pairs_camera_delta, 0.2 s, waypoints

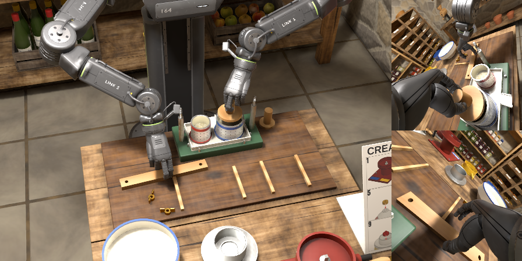R -90 102 1569, -1 65 76, 30 73 -61, 56, tips 12 5 104, 20 73 106, 5 73 105, -9 34 56, -18 33 50. L 105 -75 1602, -1 70 72, 44 -64 63, 19, tips 13 -21 104, 18 -54 108, 5 -50 105, -8 -33 51, -17 -33 46. Base. Camera 1258, 0 -70 -72

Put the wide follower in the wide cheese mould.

R: position x=+0 y=+0 z=+0 rotation rx=+0.0 ry=+0.1 rz=+0.0 grip=+1 thumb thumb_x=+0 thumb_y=-1 thumb_z=+0 index index_x=+0 index_y=+0 index_z=+0 middle middle_x=+0 middle_y=+0 middle_z=+0 ring ring_x=+0 ring_y=+0 ring_z=+0 little little_x=+0 little_y=+0 little_z=+0 | L: position x=+1 y=+5 z=+3 rotation rx=+0.7 ry=-0.2 rz=+0.2 grip=-15 thumb thumb_x=+0 thumb_y=-11 thumb_z=-3 index index_x=-1 index_y=+4 index_z=-1 middle middle_x=+0 middle_y=+7 middle_z=-3 ring ring_x=+0 ring_y=+0 ring_z=+0 little little_x=+0 little_y=+0 little_z=+0 | base forward=+0 left=+0 turn_left=+0.0
